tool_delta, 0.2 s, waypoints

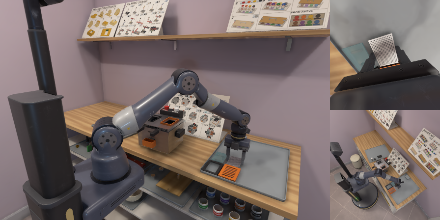R 351 539 847, 0 100 0, 84 0 -55, 59. Base. Camera 563, 0 31 95, 100 0 0

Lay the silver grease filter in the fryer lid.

R500499471500500500490 B500500500
